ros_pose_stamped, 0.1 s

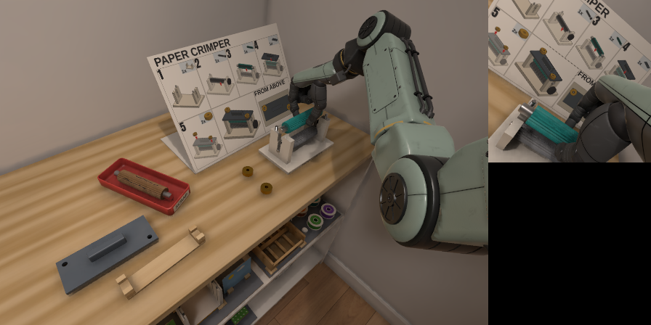R 703 -19 118, 0 0 -100, 82 58 0, 14, tips 19 33 149, 21 77 150, 9 54 76, -14 51 67. Base. Camera 123 191 513, 72 -7 -69, -8 -100 2
pose: {position: {x: 0.7030, y: -0.0191, z: 0.1181}, orientation: {x: -0.461, y: -0.887, z: 0.000, w: 0.001}}
gripper: {position: 0.0140}
thumb: {thumb_x: 0.0194, thumb_y: 0.0327, thumb_z: 0.1485}
index: {index_x: 0.0205, index_y: 0.0773, index_z: 0.1501}
middle: {middle_x: 0.0085, middle_y: 0.0543, middle_z: 0.0760}
ring: {ring_x: -0.0135, ring_y: 0.0511, ring_z: 0.0675}
base: {forward: 0.0000, left: 0.0000, turn_left: 0.000}

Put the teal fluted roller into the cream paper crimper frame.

pose: {position: {x: 0.7031, y: -0.0191, z: 0.1020}, orientation: {x: -0.461, y: -0.887, z: 0.000, w: 0.001}}
gripper: {position: 0.0003}
thumb: {thumb_x: 0.0214, thumb_y: 0.0525, thumb_z: 0.1427}
index: {index_x: 0.0235, index_y: 0.0582, index_z: 0.1441}
middle: {middle_x: 0.0085, middle_y: 0.0544, middle_z: 0.0762}
ring: {ring_x: -0.0135, ring_y: 0.0511, ring_z: 0.0674}
base: {forward: -0.0001, left: 0.0000, turn_left: 0.000}
